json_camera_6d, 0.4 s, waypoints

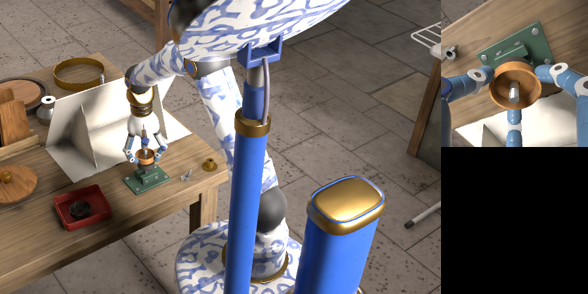R -213 21 1674, -1 78 62, -94 -22 26, 50, tips 0 -32 146, 29 16 146, -29 17 146. Base. Camera 1968, 4 -78 -62
{"arm": {"position": [-0.213, 0.021, 1.674], "rotation": [-0.337, 0.583, -0.739, -0.941, -0.220, 0.256], "gripper": 0.050, "thumb": [0.000, -0.032, 0.146], "index": [0.029, 0.016, 0.146], "middle": [-0.029, 0.017, 0.146]}, "base": [0.000, 0.000, 0.000]}

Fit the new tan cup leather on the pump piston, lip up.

{"arm": {"position": [-0.213, 0.029, 1.680], "rotation": [-0.337, 0.583, -0.739, -0.941, -0.221, 0.255], "gripper": 0.036, "thumb": [0.000, -0.018, 0.142], "index": [0.011, 0.008, 0.139], "middle": [-0.011, 0.006, 0.140]}, "base": [0.000, 0.000, 0.000]}
